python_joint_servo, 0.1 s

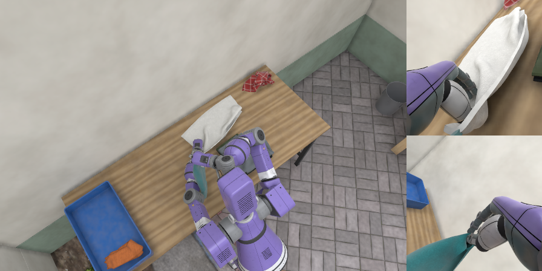R joints 135 21 -52 118 68 -100 44, 421 34 532, 48 0 -88, 67 65 37, 0, tips 19 43 123, 22 58 126, 3 52 124, -13 50 122. L joints 86 -6 -69 39 43 -36 14, 656 -132 20, 12 -8 -99, -81 56 -14, 31, tips 15 -24 125, 21 -69 126, 4 -69 126, -12 -70 121. Torso joints 425. Base. Camera -87 275 1983, 37 -22 -90, -59 -80 -5
right.servo_j([2.364, 0.365, -0.914, 2.051, 1.185, -1.741, 0.768])
right.gripper.move(0.000)
right.move_thumb(0.019, 0.043, 0.123)
right.move_index(0.022, 0.058, 0.126)
right.move_middle(0.003, 0.052, 0.124)
right.move_ring(-0.013, 0.050, 0.122)
left.servo_j([1.502, -0.113, -1.207, 0.685, 0.745, -0.631, 0.249])
left.gripper.move(0.031)
left.move_thumb(0.015, -0.024, 0.125)
left.move_index(0.021, -0.069, 0.126)
left.move_middle(0.004, -0.069, 0.126)
left.move_ring(-0.012, -0.070, 0.121)
torso.move(0.425)
base.move(0.000, 0.000, 0.000)

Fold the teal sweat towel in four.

right.servo_j([2.369, 0.363, -0.912, 2.047, 1.186, -1.742, 0.766])
right.move_thumb(0.020, 0.077, 0.103)
right.move_index(0.019, 0.034, 0.115)
right.move_middle(0.005, 0.044, 0.119)
left.servo_j([1.490, -0.109, -1.210, 0.684, 0.734, -0.611, 0.253])
left.gripper.move(0.029)
left.move_thumb(0.015, -0.025, 0.125)
left.move_middle(0.004, -0.070, 0.125)
